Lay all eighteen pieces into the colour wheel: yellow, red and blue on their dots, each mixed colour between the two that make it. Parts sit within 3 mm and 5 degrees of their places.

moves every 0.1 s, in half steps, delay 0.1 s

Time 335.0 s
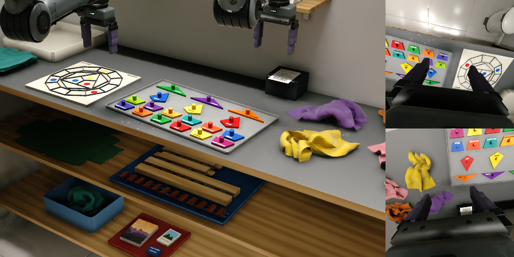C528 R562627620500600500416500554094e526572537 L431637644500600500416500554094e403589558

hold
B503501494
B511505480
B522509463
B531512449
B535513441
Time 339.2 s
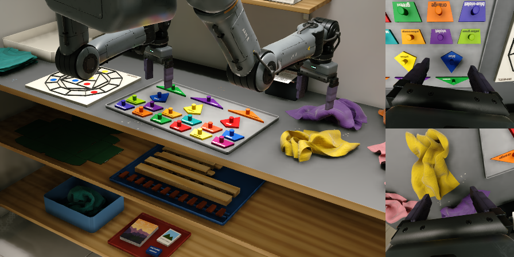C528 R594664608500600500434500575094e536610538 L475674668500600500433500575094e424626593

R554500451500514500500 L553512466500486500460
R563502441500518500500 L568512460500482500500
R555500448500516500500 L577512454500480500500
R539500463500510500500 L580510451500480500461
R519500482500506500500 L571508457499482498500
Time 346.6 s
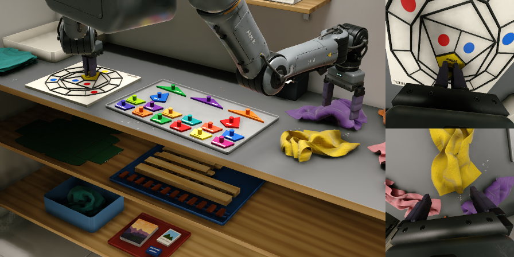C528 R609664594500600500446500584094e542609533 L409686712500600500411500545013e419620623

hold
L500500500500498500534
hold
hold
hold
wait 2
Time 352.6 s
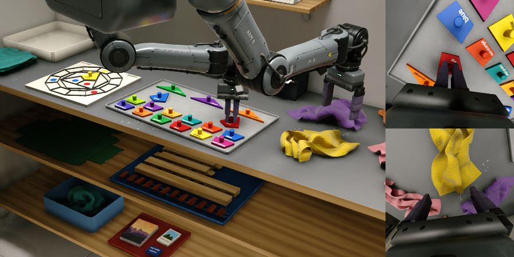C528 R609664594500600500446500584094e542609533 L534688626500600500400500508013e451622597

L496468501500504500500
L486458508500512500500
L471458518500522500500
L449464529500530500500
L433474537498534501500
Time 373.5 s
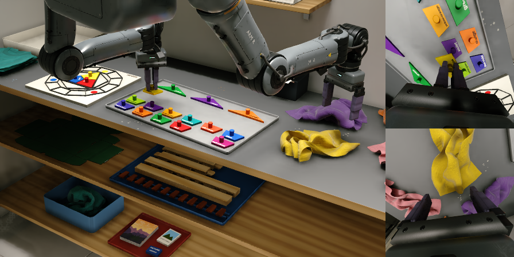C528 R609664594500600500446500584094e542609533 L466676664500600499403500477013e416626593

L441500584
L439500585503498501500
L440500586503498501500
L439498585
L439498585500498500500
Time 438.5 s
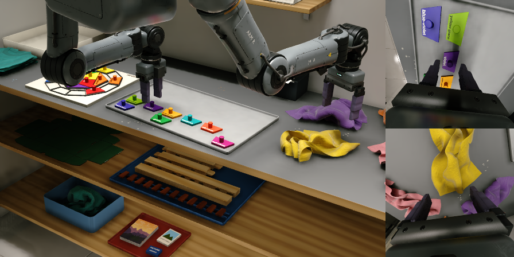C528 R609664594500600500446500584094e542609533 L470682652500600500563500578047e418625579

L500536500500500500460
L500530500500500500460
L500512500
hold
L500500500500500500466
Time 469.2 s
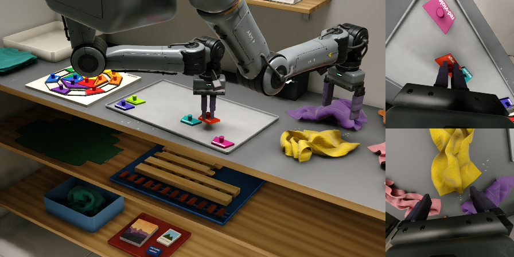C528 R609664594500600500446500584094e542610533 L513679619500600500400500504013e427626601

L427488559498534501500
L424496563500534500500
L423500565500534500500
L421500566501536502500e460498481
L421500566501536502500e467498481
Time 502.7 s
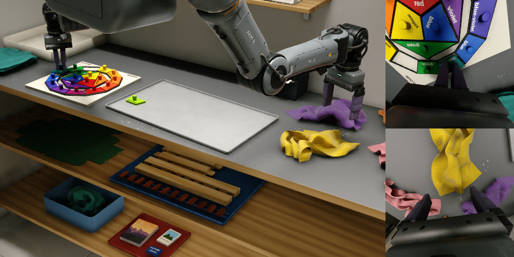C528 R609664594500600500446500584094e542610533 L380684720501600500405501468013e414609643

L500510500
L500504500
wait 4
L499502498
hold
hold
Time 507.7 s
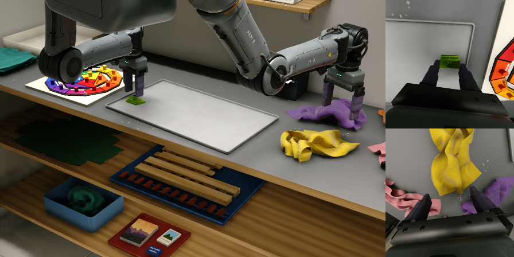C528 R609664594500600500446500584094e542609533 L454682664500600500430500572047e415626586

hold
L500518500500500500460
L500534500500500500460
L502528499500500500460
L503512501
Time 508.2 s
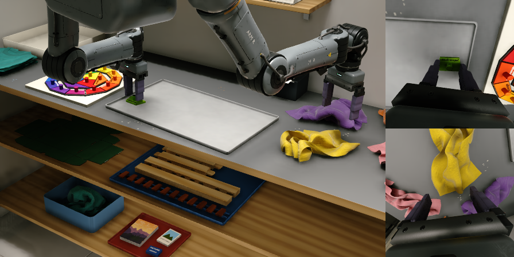C528 R609664594500600500446500584094e542609533 L454687664500600500430500572047e418626584

hold
L498500501500500500464
hold
hold
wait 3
L500484500
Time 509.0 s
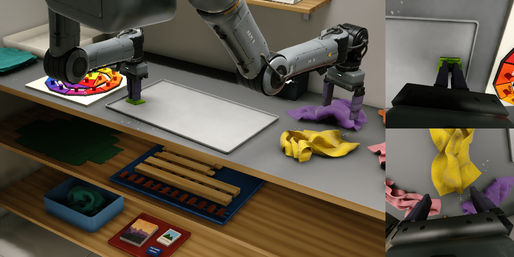C528 R609664594500600500446500584094e542609533 L454688665500600500430500572013e418626585

L497468503500498500500
L487458516500492500500
L480456530500488500500
L468462549500484500500
L454474568500482500500e504500552
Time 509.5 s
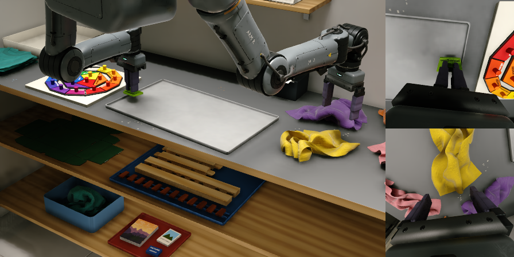C528 R609664594500600500446500584094e542609533 L451678669500600500426500567013e414626591

L445486578500480500500
L441496584501480502500
L439500585501482502500
L438500587500482500500
L440500586500480500500
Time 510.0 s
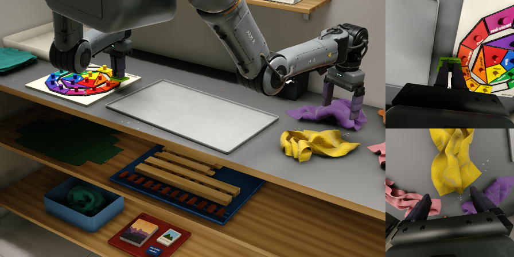C528 R609664594500600500446500584094e542610533 L437676689500600500416500554013e418625604

L440498586503480501500
L439498585503480501500
L437500585500480500500
L440498586500480500500
L442498586501480502500
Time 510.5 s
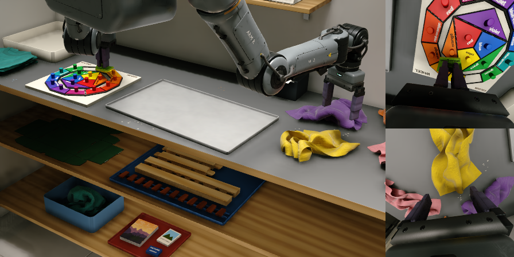C528 R609664594500600500446500584094e542610533 L418676715501600499406501535013e423617630

L446500575501482502500
L454502563503484501500
L466510546503486501500
L479516528501490502500
L490510513
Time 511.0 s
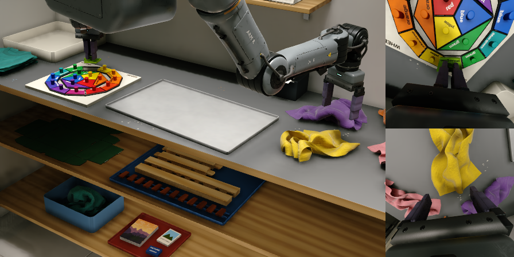C528 R609664594500600500446500584094e542610533 L406677732500600500402500521013e422606646

L498502505
hold
hold
hold
L502518499
L503532501
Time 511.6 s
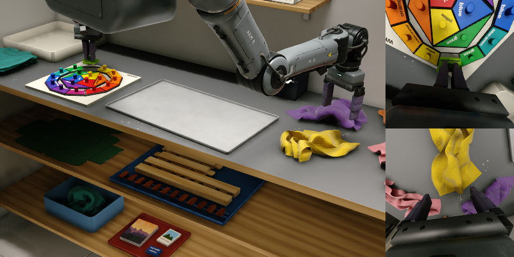C528 R609664594500600500446500584094e542609533 L405679734499600500402499519013e422604649

L501530502
L499522503
L498516501
L500512500
hold
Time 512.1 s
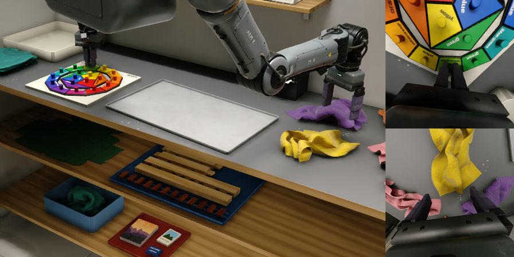C528 R609664594500600500446500584094e542609533 L405686734499600500402499519013e422602651

hold
L502502499500500500534
hold
hold
hold
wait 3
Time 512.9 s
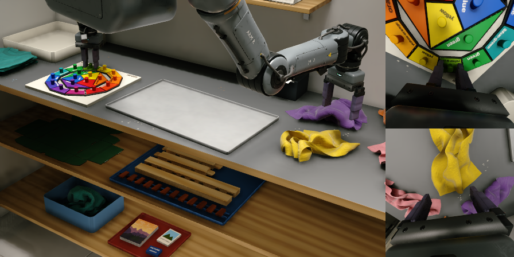C528 R609664594500600500446500584094e542610533 L405686734500600500402500519046e422602651

hold
L500498500
L499484498
L502470495500502500500
L512460487500508500500
L524458473500512500500
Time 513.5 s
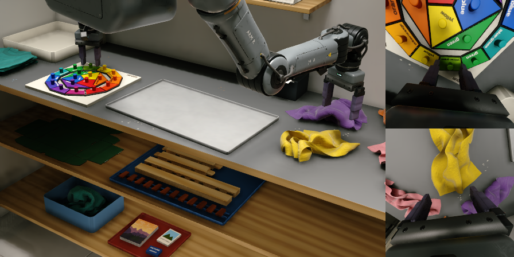C528 R609664594500600500446500584094e542609533 L406682733500600500402499519047e422604649

L541472456499518498500
L555488437499522498500
L565496425500522500500
L570500421498520501500
L571502420498522501500
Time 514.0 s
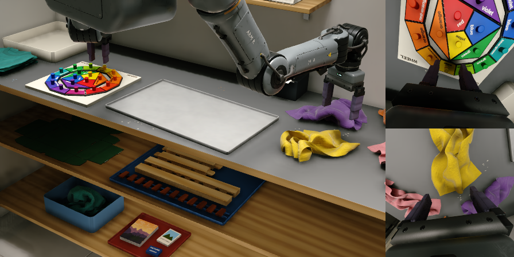C528 R609664594500600500446500584094e542609533 L418676720500600501407500535047e424616632

L570502421500522500500
L570502421499522498500
L570502421499522498500
L570500423500522500500e487514445
L570502421498522501500
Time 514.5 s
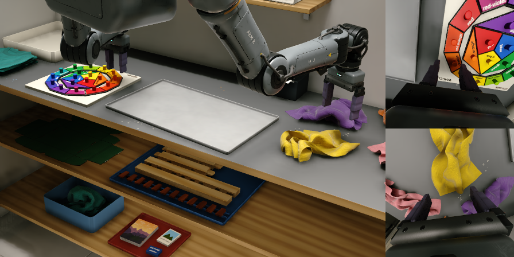C528 R609664594500600500446500584094e542609533 L439676696500600501417500556047e421625608

L570502421497522499500
L570500421499522498500
L570500421500522500500
L570500423500520500500
L570500423500522500500
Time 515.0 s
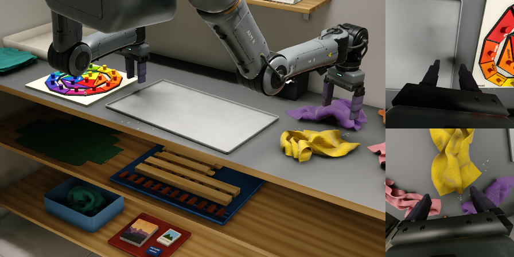C528 R609664594500600500446500584094e542609533 L458676674500600501431499572047e416626596

L568500423499522498500
L561500431497520499500
L552500443498518501500
L538500461500516500500
L523500476499510498500
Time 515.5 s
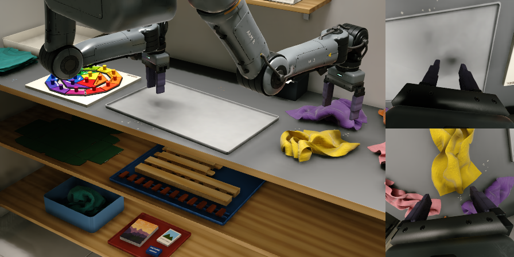C528 R609664594500600500446500584094e542609533 L475676655499600500446499584047e412626594

L510500487499504498500
hold
L500500500
hold
hold
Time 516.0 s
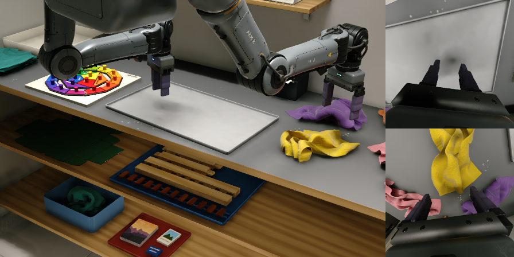C528 R609664594500600500446500584094e542610533 L477676653500600500448500586047e413626593

hold
hold
hold
hold
hold
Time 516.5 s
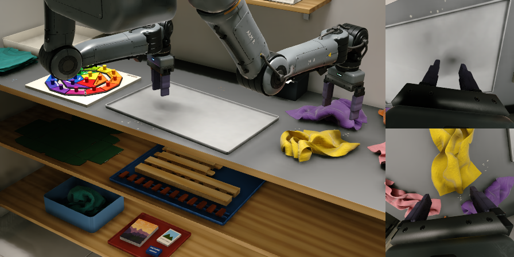C528 R609664594500600500446500584094e542610533 L477676653500600500448500586047e413626593

done
